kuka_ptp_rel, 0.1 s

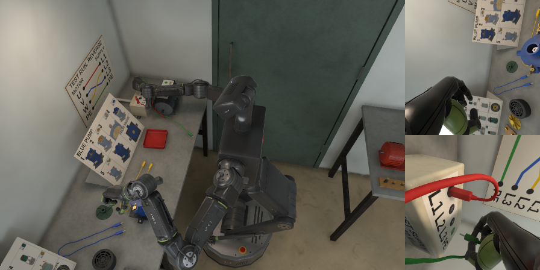R joints 61 34 -55 59 -4 -69 5, 676 -479 938, 0 -88 -47, 100 1 -2, 1, tips 18 36 106, 18 59 108, 7 45 62, -10 43 55, -22 42 50. L joints 60 69 -14 117 65 -101 -14, 443 417 1171, 28 50 -82, -87 49 0, 8, tips 17 -30 106, 18 -64 108, 6 -43 75, -10 -40 66, -21 -39 60. Torso joints 406. Base. Camera -5 792 2220, 15 -59 -80, -98 -21 -3

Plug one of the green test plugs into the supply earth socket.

R: PTP_REL {A1 -0.01, A2 -0.05, A3 -0.01, A4 -0.14, A5 -0.04, A6 0.10, A7 0.04}
R: GRIP(0.0)
L: GRIP(8.1)
